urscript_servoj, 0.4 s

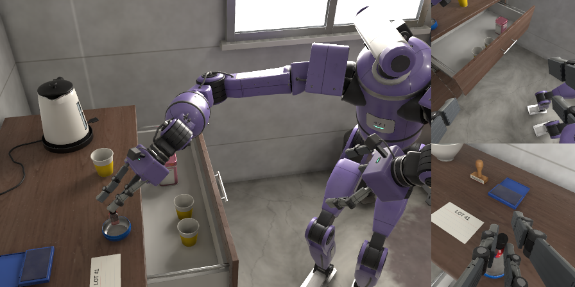R joints 62 79 -21 92 36 -60 -124, 781 -487 323, 76 -31 -57, -38 -92 0, 16. L joints 86 60 -18 109 -63 89 -17, 510 23 447, -20 -72 -66, -97 4 25, 128. Torso joints 326. Camera 1292 202 1102, -67 -46 -59, -56 83 -1
servoj([1.0882, 1.3862, -0.3608, 1.6126, 0.6367, -1.0438, -2.1701]) # right
rq_move(224) # right
servoj([1.5078, 1.0388, -0.3188, 1.8989, -1.1025, 1.5577, -0.2911]) # left
rq_move(0) # left
set_torso([0.326])

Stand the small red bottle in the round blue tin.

servoj([1.0836, 1.3793, -0.3656, 1.6097, 0.6251, -1.0400, -2.1630]) # right
rq_move(232) # right
servoj([1.5079, 1.0379, -0.3192, 1.8984, -1.1027, 1.5574, -0.2912]) # left
